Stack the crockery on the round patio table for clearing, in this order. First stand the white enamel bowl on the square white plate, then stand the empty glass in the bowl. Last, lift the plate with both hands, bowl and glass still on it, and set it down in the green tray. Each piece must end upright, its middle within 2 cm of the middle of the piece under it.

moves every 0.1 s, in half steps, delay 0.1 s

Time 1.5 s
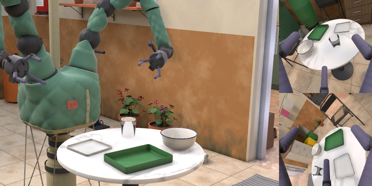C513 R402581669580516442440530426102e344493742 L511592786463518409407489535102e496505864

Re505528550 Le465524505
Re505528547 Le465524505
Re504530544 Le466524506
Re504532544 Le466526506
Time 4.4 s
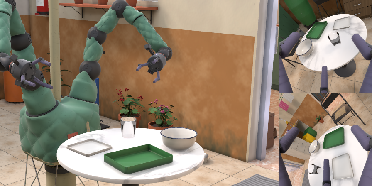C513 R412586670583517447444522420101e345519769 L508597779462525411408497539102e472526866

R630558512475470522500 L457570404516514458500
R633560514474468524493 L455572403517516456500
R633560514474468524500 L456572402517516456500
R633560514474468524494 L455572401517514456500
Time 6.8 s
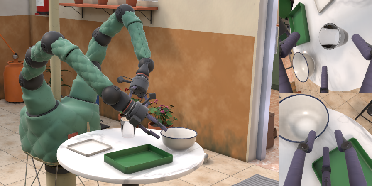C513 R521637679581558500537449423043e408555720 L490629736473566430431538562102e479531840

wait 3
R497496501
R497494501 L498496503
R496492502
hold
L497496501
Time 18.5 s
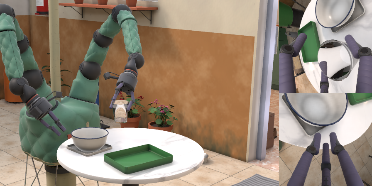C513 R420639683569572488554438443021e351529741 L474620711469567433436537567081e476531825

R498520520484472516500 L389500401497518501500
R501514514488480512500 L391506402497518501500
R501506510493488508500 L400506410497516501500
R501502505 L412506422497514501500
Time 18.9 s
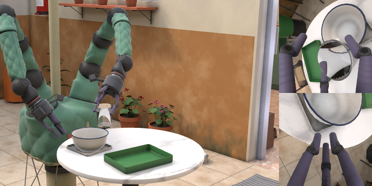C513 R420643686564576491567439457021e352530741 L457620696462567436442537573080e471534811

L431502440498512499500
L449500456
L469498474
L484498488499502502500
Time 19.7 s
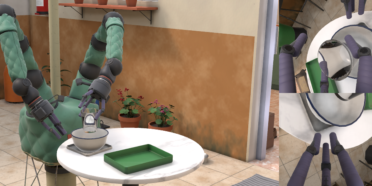C513 R420644686563577492568439459021e352530740 L445621684458566438447537576080e466539799

hold
L502496504
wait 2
L502512504
L501532503501500498500
L501558503499500497500
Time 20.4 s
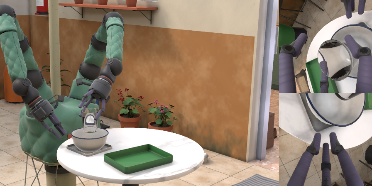C513 R420644686563577492568439459021e352530740 L445622684457566438447537576080e466539799

L499574502
L501572503
L501562503
L501546503
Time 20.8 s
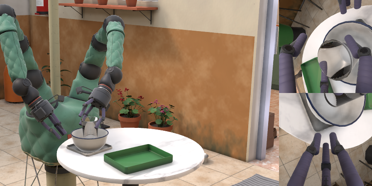C513 R420644686563577492568439459021e352530740 L445632684458567438448538576080e467544796

L499532502
L498518503
L501508503
hold
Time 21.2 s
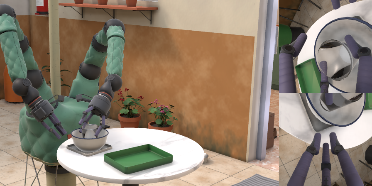C513 R420644686563577492568439459021e352530740 L445639684458567438448538576080e468547793

hold
hold
hold
L499500502499500497514
hold
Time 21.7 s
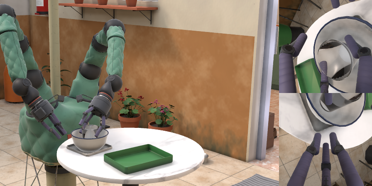C513 R420644686563577492568439459021e352530740 L445639684458567438448538576080e468547793

hold
L499500502500500500500
hold
hold
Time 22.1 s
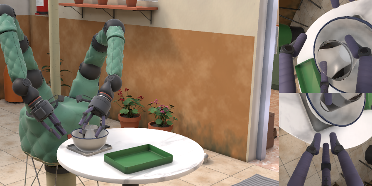C513 R420644686563577492568439459021e352530740 L445639684459567438448538576084e468547793

hold
hold
L504490509
L511478521
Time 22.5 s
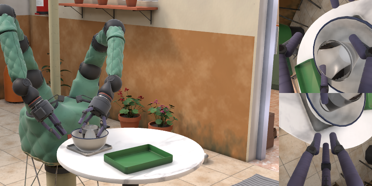C513 R420644686563577492568439459021e352530740 L445640684459567438448538576094e468547793

L523460539
L537438559500502496500
L539434575504506489491
L533442581512514477500
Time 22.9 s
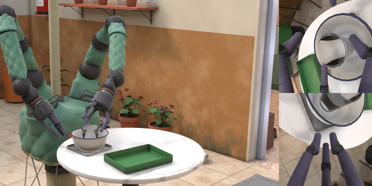C513 R420644686563577492568439459021e352530740 L448635689459567438448538576094e469544798

L523462579518520466484
L515480572521522461500
L509490566523524458476
L506496560523522458500
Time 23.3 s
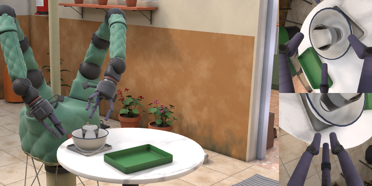C513 R420644686563577492568439459021e352530740 L453628702465578448462540584085e469535807

L507498555520524454485
L503502553518524455500
L504506549514526453491
L499510544509526454500
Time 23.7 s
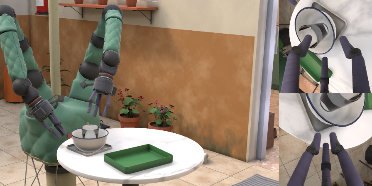C513 R420644686563577492568439459021e352530740 L453628710479589460482537591060e465531810

L498514538504526454491
L497516533500526453500
L494522526494526455491
L493526519490526454500
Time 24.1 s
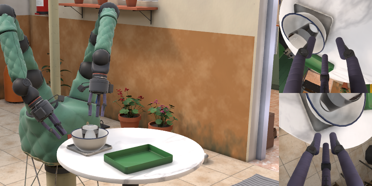C513 R420644686563577492568439459021e352530740 L453631716497593464505536593044e460528812

L490528513486528457492
L488530509482528459500
L487532506480530460492
L487532506479530462500
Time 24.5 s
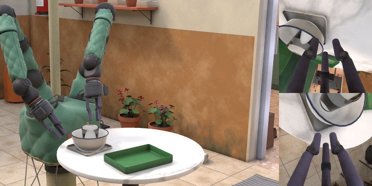C513 R420644686563577492568439459021e352530740 L452636718512590457527539588030e456528813

L486532503480528463494e476528505
L486528503480526467500e480528502
L489522503484522472500e483528501
L492516502487516478500
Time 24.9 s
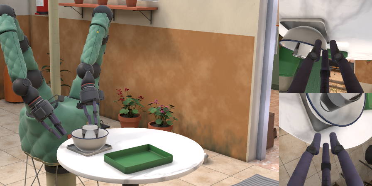C513 R420644686563577492568439459021e352530740 L450641718521582447545540580020e452532814

L495506501492510486500
L496502502495506492500
hold
hold
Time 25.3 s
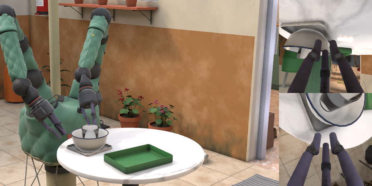C513 R420643686563577492568439459021e352530740 L449643718524577441554539574020e451535815

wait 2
R508508502 L503510495
R516520500 L505524487
R526536499498500499500 L508538479499498502500
R529544499 L510546476
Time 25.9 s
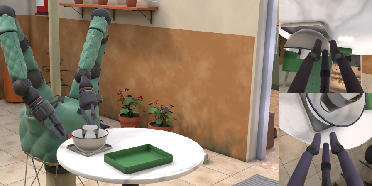C513 R421644686563577491568439459021e353530739 L449644718524577441555540574020e451536814

R526540499 L509540477
R521532501 L508534484
R518524501 L505524487
R515520502 L503522490
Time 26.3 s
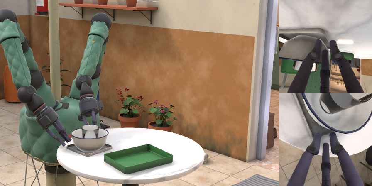C513 R425651686564577491568439459021e356535734 L451651713524577441554540574020e451542808

R513518501 L504518489
R513518501500500500479 L505520491498500499480
R511514502 L502514492
R510508503 L500508493
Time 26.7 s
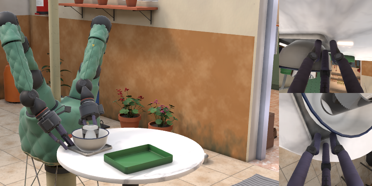C513 R427655685564577491568439459021e357537732 L451655711524577441554540574020e451545806

R508506507
L499504497
hold
hold
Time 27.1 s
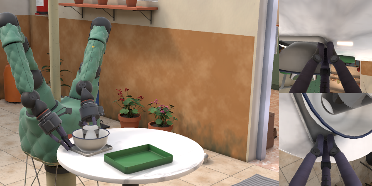C513 R428656685563577490568439459008e358538731 L452656710525576440554540574006e451546805

hold
hold
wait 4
R506486510 L496486500
R508470510 L497472498499504502500
